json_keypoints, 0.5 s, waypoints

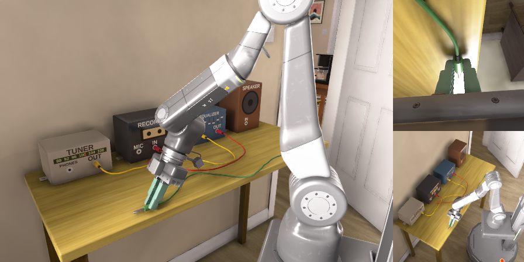R 449 104 17, 25 45 -85, -88 48 0, 13. Camera 75 656 446, 38 -86 -33, -91 -41 1
{"arm": {"points": [419.0, 49.6, 119.3, 463.4, 96.4, 16.8, 434.8, 112.0, 16.7]}}

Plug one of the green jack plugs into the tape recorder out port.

{"arm": {"points": [419.7, 5.9, 177.4, 467.5, 47.1, 74.8, 452.2, 60.0, 74.8]}}
